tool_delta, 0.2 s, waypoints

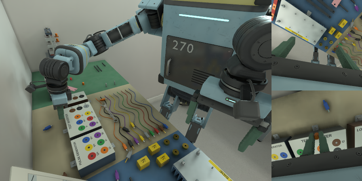R -299 433 432, -12 99 -7, -51 0 86, 13. L 199 261 223, 0 100 0, -78 0 63, 110. Base. Camera 529, 2 56 83, 100 -4 0

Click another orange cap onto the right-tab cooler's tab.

R485550485500499500487 L500500500 B500500500
